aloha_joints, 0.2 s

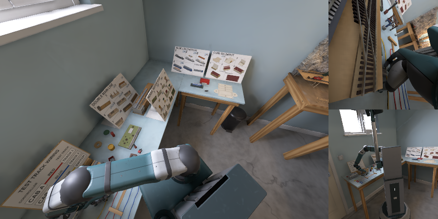R joints -72 72 71 77 153, 196 432 -3, -29 -2 -96, 6 -100 0, 20, tips 17 22 106, 17 72 107, 6 44 74. Torso joints 772. Base. Camera 4 132 858, 53 -34 -78, -54 -84 0
[-1.263, 1.263, 1.240, 1.343, 2.673, 0.21, 0.017, 0.022, 0.106, 0.017, 0.072, 0.107, 0.006, 0.044, 0.074, 0.772, 0.000, 0.000, 0.000]

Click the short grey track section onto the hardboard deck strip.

[-1.263, 1.267, 1.239, 1.338, 2.672, 0.21, 0.017, 0.022, 0.106, 0.016, 0.071, 0.108, 0.006, 0.044, 0.074, 0.772, 0.000, 0.000, 0.000]
